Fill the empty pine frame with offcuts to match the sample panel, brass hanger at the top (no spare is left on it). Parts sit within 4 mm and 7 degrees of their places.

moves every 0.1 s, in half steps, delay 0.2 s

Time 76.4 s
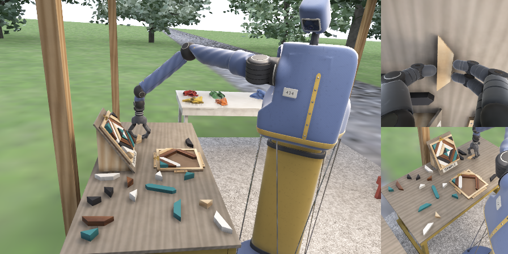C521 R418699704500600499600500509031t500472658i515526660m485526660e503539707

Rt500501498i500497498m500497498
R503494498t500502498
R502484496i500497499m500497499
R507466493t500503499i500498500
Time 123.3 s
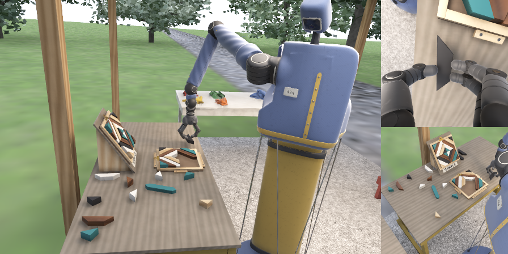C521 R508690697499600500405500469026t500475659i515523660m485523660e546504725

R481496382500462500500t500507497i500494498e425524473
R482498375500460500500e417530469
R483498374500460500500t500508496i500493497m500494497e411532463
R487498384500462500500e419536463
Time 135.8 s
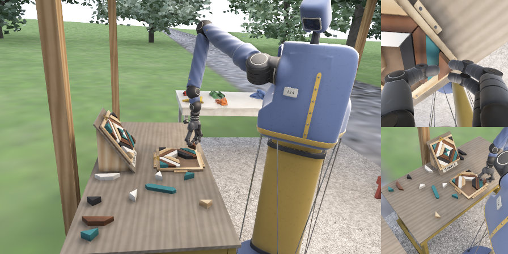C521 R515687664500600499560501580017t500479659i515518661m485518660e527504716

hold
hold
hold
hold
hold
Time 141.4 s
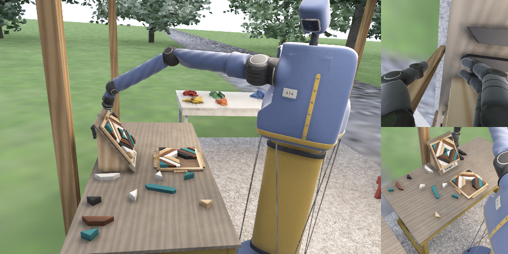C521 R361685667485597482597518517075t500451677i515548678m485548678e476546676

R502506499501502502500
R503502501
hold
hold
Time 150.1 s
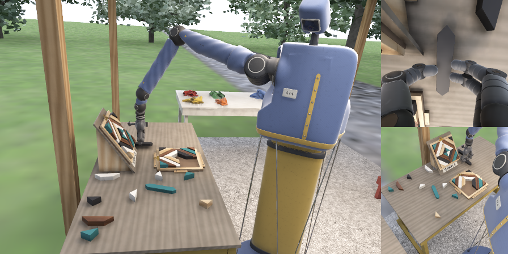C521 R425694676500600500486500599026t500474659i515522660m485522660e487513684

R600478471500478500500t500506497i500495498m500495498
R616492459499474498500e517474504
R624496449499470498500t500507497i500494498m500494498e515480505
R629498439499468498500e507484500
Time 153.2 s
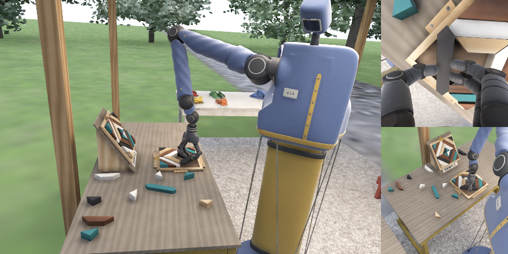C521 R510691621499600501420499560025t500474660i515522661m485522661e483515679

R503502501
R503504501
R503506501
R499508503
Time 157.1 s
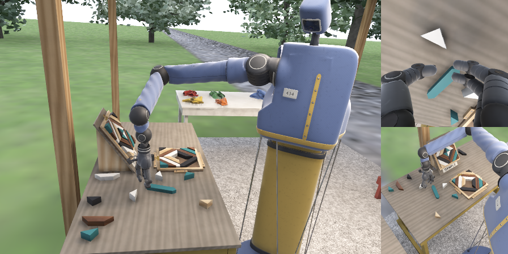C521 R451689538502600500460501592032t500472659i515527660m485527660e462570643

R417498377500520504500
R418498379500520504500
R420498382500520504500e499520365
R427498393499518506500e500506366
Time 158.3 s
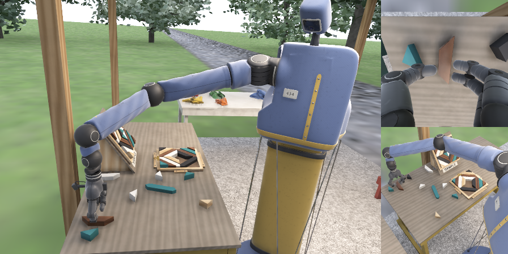C521 R413693482501600500492500600032t500472659i515527660m485527660e460582577

hold
hold
hold
hold
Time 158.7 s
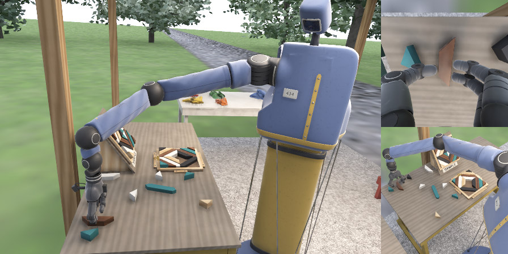C521 R413694482500600500492500600032t500472659i515527660m485527660e460581576

hold
hold
R502496503
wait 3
R504510502500502500500
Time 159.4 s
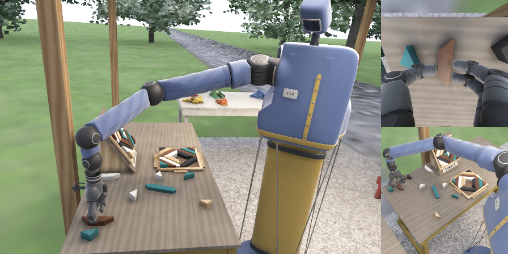C521 R412694482500600500492500600032t500472659i515527660m485527660e460581576

R503522505
R502520503500502500500
R503510501t500504500i500496500m500496500
R504504500t500505500i500495500m500495500
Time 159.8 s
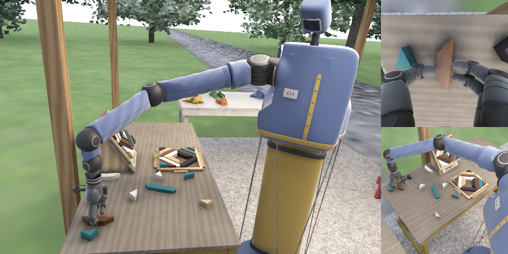C521 R412698483500600500493500600032t500472659i515527660m485527660e460582576

R504500502500500500500i500495500m500495500
Rt500498500i500499500m500499500
Rt500501499i500498499m500498499
R503494501t500502498
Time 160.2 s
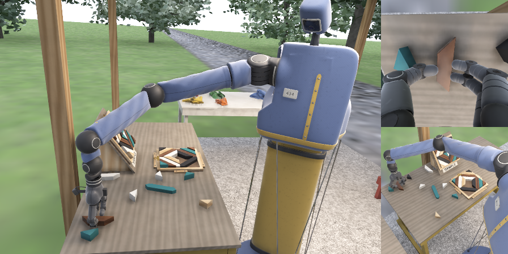C521 R412699483500600500494500600026t500475659i515524660m485524660e461583576

R506484501t500504498i500498499m500498499
R509462506500504500500
R512442516500508500500i500497499m500497499e488460519
R520434532500514500500t500504499e482442535
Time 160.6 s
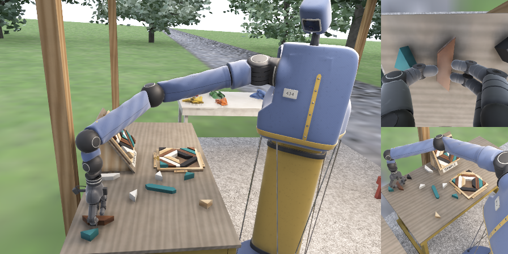C521 R413697483500600500494500600026t500475658i515523660m485523660e460583576

R532436548500520500500m500496499e480436552
R546456570500530500500t500505498i500496499e484456573
R557476589499540498500e490478593
R568492606501548497500t500507497i500495498m500495498e497492610
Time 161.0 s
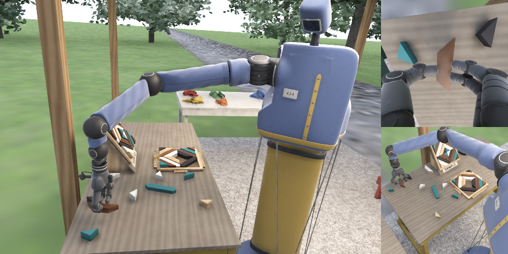C521 R418685491499600499506501600026t500475659i515523660m485523660e456571586

R574496616501552497500e504492620
R580496622501556497500t500508497i500494498m500494498e509488626
R581496624501556497500e515482623
R582496626501556497500t500509496i500493497m500493497
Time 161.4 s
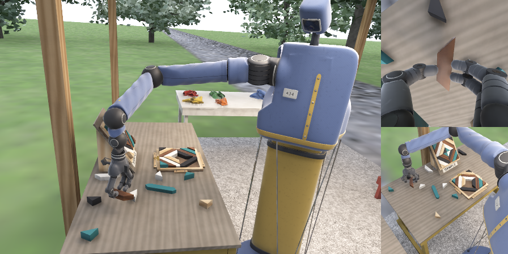C521 R432683513499600499541501591025t500475659i515523660m485523660e456566611

R582498626501556497500
R582498626501558497500t500509495i500492496m500492496
R580498627501558497500
R580498627499558498500
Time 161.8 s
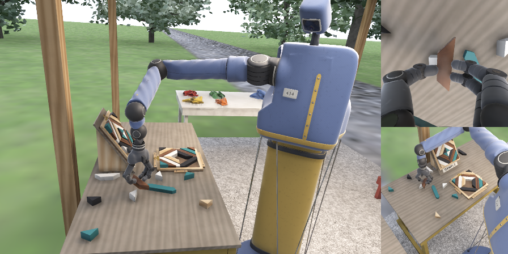C521 R447683536499600499571501570025t500475659i515523660m485523661e460561638

R583498627499558498500
R582496626501556497500
R582496626501556497500e554446598
R579496625499556498500e561444599
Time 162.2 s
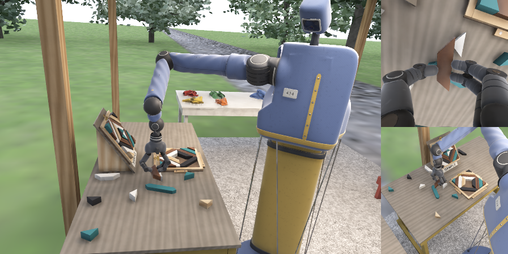C521 R466683567498600499596502529025t500475659i515523660m485523660e468552662

R580498627499556498500e566438596
R581496624499556498500e569432589
R580498622501556497500e571436581
R575496614501552497500e571442569
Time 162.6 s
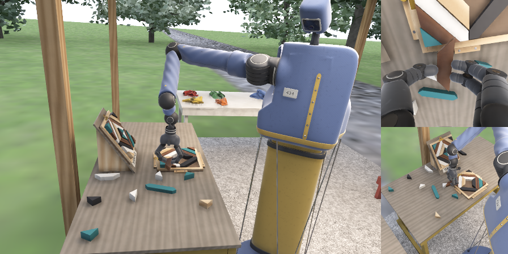C521 R482683593498600499599502487025t500475659i515523660m485523660e480539682

R567496602499546498500
R557496585499538498500e554440542
R544496567500530500500e541452529
R530500545500520500500e529472520
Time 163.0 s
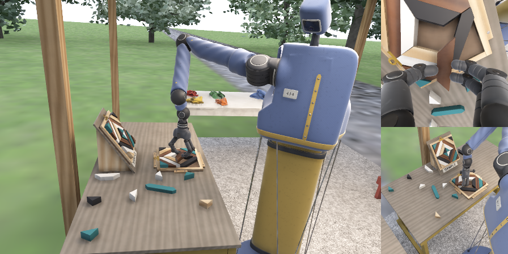C521 R498683617499600499588501452025t500475659i515523660m485523660e495526697

R520504528501512497500e518488515
R508512514501506497500
R503522505
R503520501500502500500
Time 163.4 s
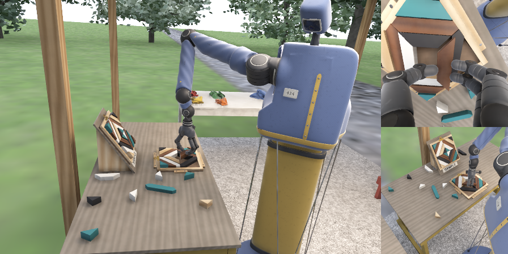C521 R503684626499600500580500441025t500475659i515523660m485523660e502519702

R503512498
R502504499
R502500499
hold
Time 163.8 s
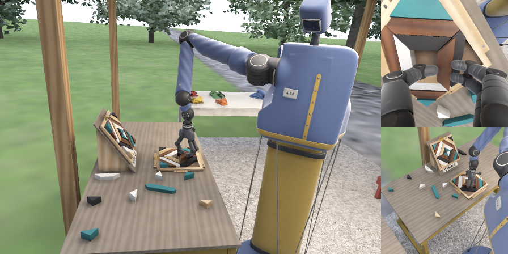C521 R503688626499600500580500440025t500475659i515523660m485523660e500521701

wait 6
R501498497
hold
hold
hold
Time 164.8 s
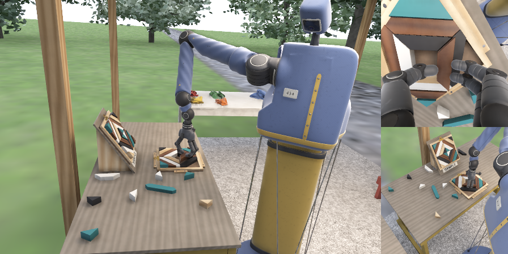C521 R503688626499600500580500440025t500475659i515523660m485523660e499521700

R502502496501500502500
R502506496
R501508497
R501506497
R500504500
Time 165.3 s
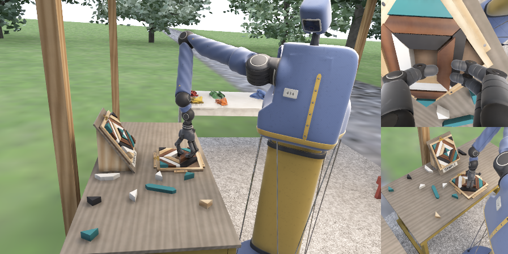C521 R503689626499600500580501440025t500475659i515523660m485523660e498522699

R497502502
R497504502
R500506500
R503510501
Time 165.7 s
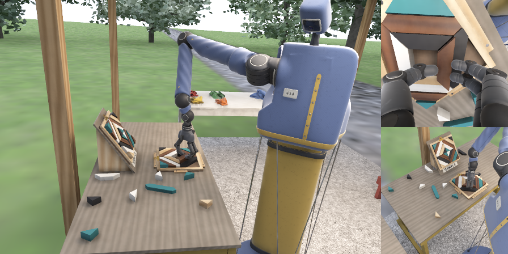C521 R503691626499600500580501440025t500475659i515523660m485523660e497523699

R503514498
R503516498
R503514498
R503508498
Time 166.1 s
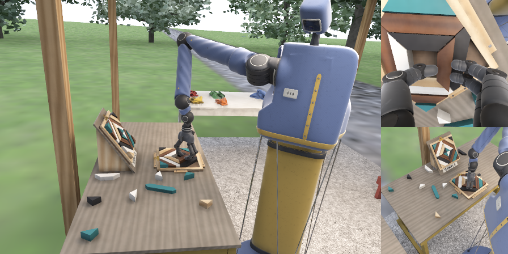C521 R502693626499600500580501440025t500475659i515523660m485523660e496524698

R502504499
R503500501
hold
hold
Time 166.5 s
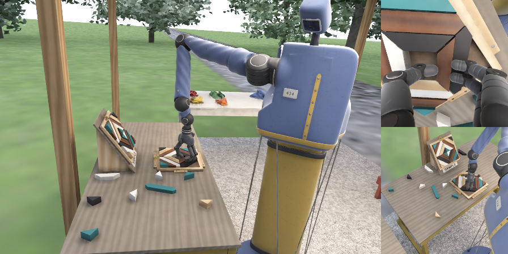C521 R502696626499600500580501440025t500475659i515523660m485523660e494526696

hold
R502488499
R502476499e515492512
R502470499e518490515
R503470501e517486513
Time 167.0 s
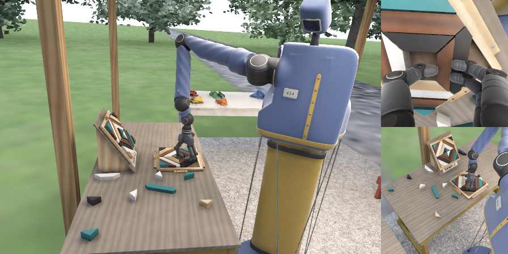C521 R503696626499600500580501440025t500475659i515523660m485523660e494525696

R503472501t500511494i500493498m500493498e516488511
R502474499e515492509
R501482497
hold
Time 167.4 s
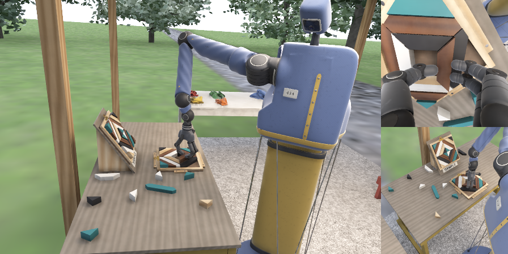C521 R503690626499600500580501440025t500475659i515523660m485523660e498522700

hold
hold
hold
R502504499501500497500
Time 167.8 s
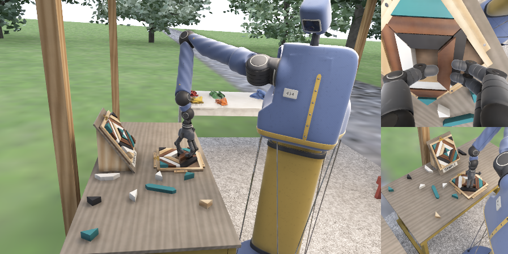C521 R503688626499600500580501440025t500476659i515524661m485524661e500521701

R504510500502498496500
R502512499t500509495i500491496m500491496
R502508499502500499500
R500504500
R498502501
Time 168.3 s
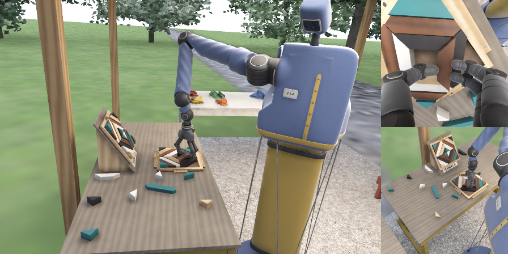C521 R503690626501600501580500440025t500476659i515524661m485524661e498523699

R500504500
R503506501
R503510501
R503514501
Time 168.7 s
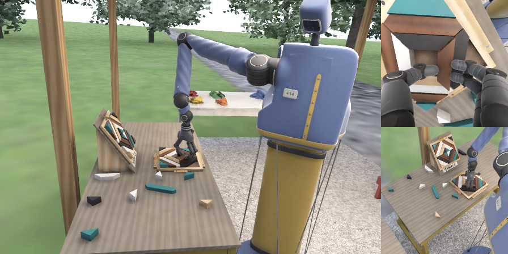C521 R502691626501600501580500440025t500476659i515523661m485523661e497524698

R502514499
R503512498
R504508500
R504504500
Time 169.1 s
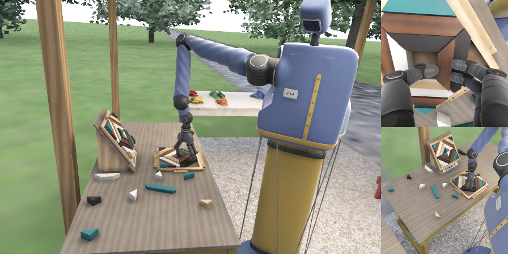C521 R502695626501600501580500440025t500476659i515523661m485523661e495525697

R503500501
hold
hold
hold
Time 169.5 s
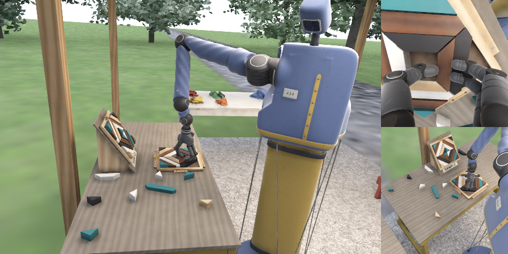C521 R503696626501600501580500440025t500476659i515523661m485523661e494526696

Rt500505498i500495498m500496498
R502496499t500501500i500499500m500499500
R502490499500502500500t500499500i500501500m500501500
R502484499
R500474496500506500500
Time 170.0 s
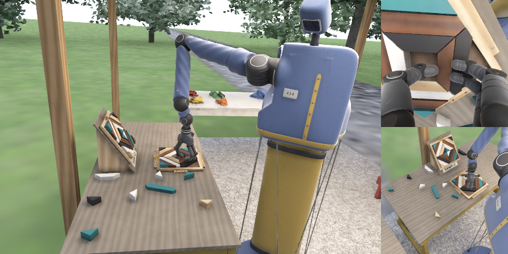C521 R503696626501600501580500440025t500475659i515523661m485523661e494526696

R495468489500512500500
R486474478500526500500i500499499m500499499e504500507
R478484469500540500500e494516499
R469494453500556500500t500501499e480526487
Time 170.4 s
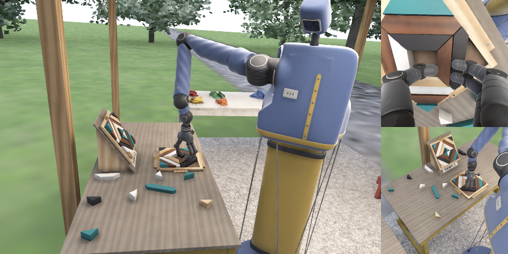C521 R502691625501600501577500436027t500475659i515524661m485524661e496524698

R460498443500572500500t500501500e471534476
R456498436501580502500e466536472
R457498435501582502500e465540465
R456498433501584502500
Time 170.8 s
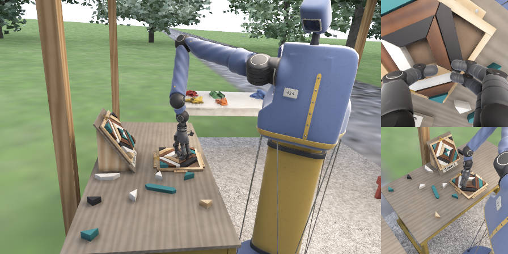C521 R497690618501600500552499415026t500475659i515523660m485523660e493528695

R457498435501584502500
R455496434501586502500
R455498434501586502500
R454498432501586502500
